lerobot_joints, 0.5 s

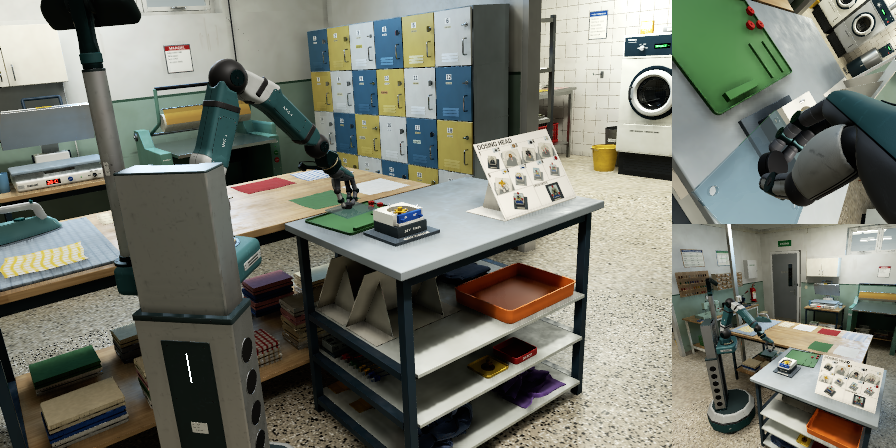R joints 33 13 122 8 -11, 485 -268 155, -5 -10 -99, 91 -41 0, 22, tips 15 28 124, 24 64 125, 7 65 125. Torso joints 641. Base. Camera -1220 -709 624, 92 26 -29, 25 -97 -8
{"j1.pos": 33.1, "j2.pos": 13.0, "j3.pos": 121.9, "j4.pos": 7.6, "j5.pos": -10.9, "grip.pos": 23, "thumb_x.pos": 14.8, "thumb_y.pos": 27.7, "thumb_z.pos": 124.2, "index_x.pos": 23.9, "index_y.pos": 63.7, "index_z.pos": 124.8, "middle_x.pos": 6.6, "middle_y.pos": 65.1, "middle_z.pos": 125.0, "t1.pos": 641.3, "forward.pos": 0.0, "left.pos": 0.0, "turn_left.pos": 0.0}

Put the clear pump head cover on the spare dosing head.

{"j1.pos": 33.4, "j2.pos": 13.0, "j3.pos": 121.9, "j4.pos": 7.7, "j5.pos": -11.1, "grip.pos": 7, "thumb_x.pos": 16.5, "thumb_y.pos": 53.8, "thumb_z.pos": 115.2, "index_x.pos": 22.1, "index_y.pos": 52.2, "index_z.pos": 120.9, "middle_x.pos": 5.5, "middle_y.pos": 51.4, "middle_z.pos": 119.1, "t1.pos": 641.3, "forward.pos": 99.6, "left.pos": -9.6, "turn_left.pos": -11.6}
